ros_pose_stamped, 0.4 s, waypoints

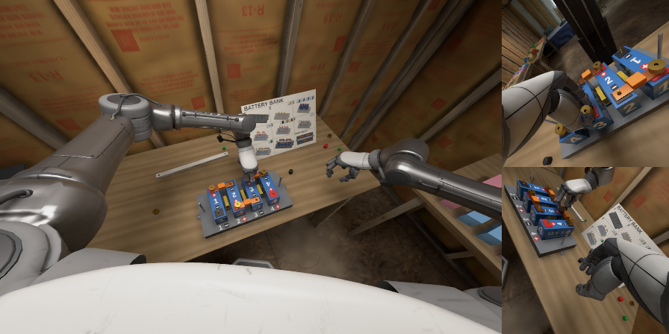R 506 -300 193, 1 0 -100, 55 83 1, 29, tips 15 28 134, 26 73 135, 7 73 135, -11 44 71. L 514 61 127, 0 -1 -100, 91 43 -1, 15, tips 16 -35 134, 25 -65 134, 6 -67 135, -11 -47 60. Base. Head 5 55. Camera 128 6 761, 57 5 -82, 9 -100 0
right_pose: {position: {x: 0.5060, y: -0.3005, z: 0.1931}, orientation: {x: 0.290, y: 0.957, z: 0.002, w: 0.003}}
right_gripper: {position: 0.0286}
right_thumb: {thumb_x: 0.0149, thumb_y: 0.0283, thumb_z: 0.1344}
right_index: {index_x: 0.0257, index_y: 0.0731, index_z: 0.1352}
right_middle: {middle_x: 0.0066, middle_y: 0.0730, middle_z: 0.1352}
right_ring: {ring_x: -0.0109, ring_y: 0.0436, ring_z: 0.0712}
left_pose: {position: {x: 0.5142, y: 0.0615, z: 0.1265}, orientation: {x: 0.536, y: 0.844, z: -0.005, w: 0.002}}
left_gripper: {position: 0.0149}
left_thumb: {thumb_x: 0.0160, thumb_y: -0.0345, thumb_z: 0.1337}
left_index: {index_x: 0.0246, index_y: -0.0645, index_z: 0.1340}
left_middle: {middle_x: 0.0058, middle_y: -0.0666, middle_z: 0.1348}
left_ring: {ring_x: -0.0108, ring_y: -0.0467, ring_z: 0.0604}
base: {forward: 0.0000, left: 0.0000, turn_left: 0.000}
head: {pan: 0.093, tilt: 0.961}

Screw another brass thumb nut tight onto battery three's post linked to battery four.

right_pose: {position: {x: 0.5058, y: -0.3008, z: 0.1930}, orientation: {x: 0.290, y: 0.957, z: 0.002, w: 0.003}}
right_gripper: {position: 0.0285}
right_thumb: {thumb_x: 0.0151, thumb_y: 0.0283, thumb_z: 0.1344}
right_index: {index_x: 0.0260, index_y: 0.0734, index_z: 0.1357}
right_middle: {middle_x: 0.0064, middle_y: 0.0736, middle_z: 0.1352}
right_ring: {ring_x: -0.0110, ring_y: 0.0436, ring_z: 0.0704}
left_pose: {position: {x: 0.5140, y: 0.0590, z: 0.1273}, orientation: {x: 0.806, y: 0.591, z: -0.001, w: -0.003}}
left_gripper: {position: 0.0000}
left_thumb: {thumb_x: 0.0180, thumb_y: -0.0549, thumb_z: 0.1266}
left_index: {index_x: 0.0234, index_y: -0.0570, index_z: 0.1316}
left_middle: {middle_x: 0.0047, middle_y: -0.0542, middle_z: 0.1294}
left_ring: {ring_x: -0.0108, ring_y: -0.0468, ring_z: 0.0604}
base: {forward: -0.0001, left: 0.0000, turn_left: 0.000}
head: {pan: 0.095, tilt: 0.961}
